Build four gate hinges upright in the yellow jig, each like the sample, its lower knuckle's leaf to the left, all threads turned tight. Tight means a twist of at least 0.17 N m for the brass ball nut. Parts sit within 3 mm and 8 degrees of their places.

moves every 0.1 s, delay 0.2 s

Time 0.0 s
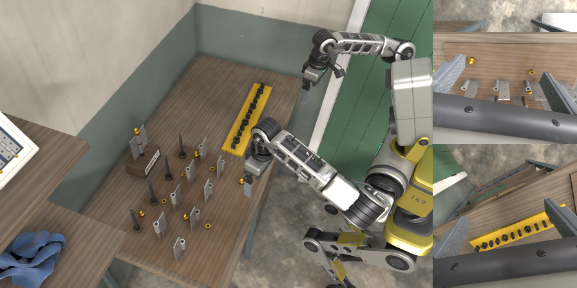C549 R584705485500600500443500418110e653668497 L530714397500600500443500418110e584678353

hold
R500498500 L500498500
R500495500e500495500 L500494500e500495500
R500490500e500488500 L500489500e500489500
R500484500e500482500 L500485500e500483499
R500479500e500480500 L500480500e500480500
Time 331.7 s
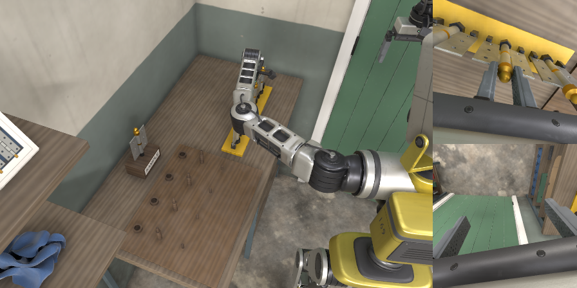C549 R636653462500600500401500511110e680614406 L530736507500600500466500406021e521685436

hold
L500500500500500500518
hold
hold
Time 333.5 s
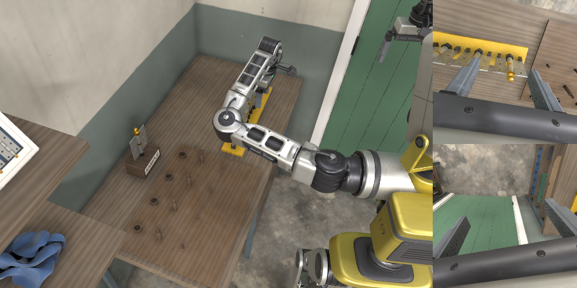C549 R636653462500600500401500511110e680614406 L541707479500600501458501409070e508678421

L502499496
hold
hold
hold
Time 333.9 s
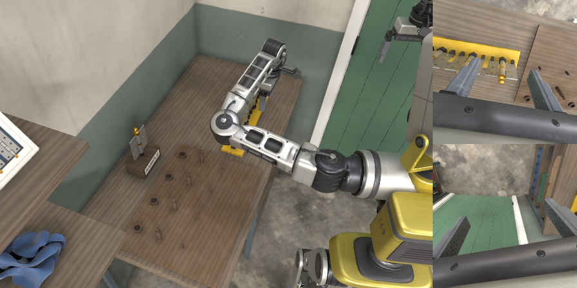C549 R636653462500600500401500511110e680614406 L543706474500600500458500409070e506677418

hold
hold
hold
hold
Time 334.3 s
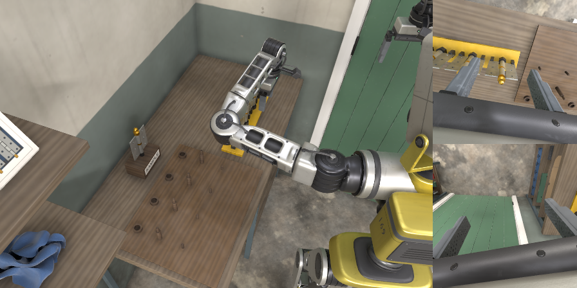C549 R636653462500600500401500511110e680614406 L543706474500600500458500409070e506677418

hold
hold
hold
hold
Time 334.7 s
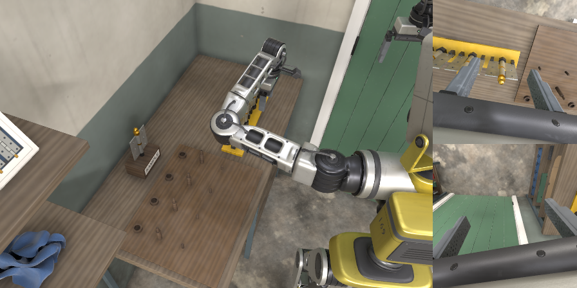C549 R636653462500600500401500511110e680614406 L543706474500600500458500409070e506677418

done
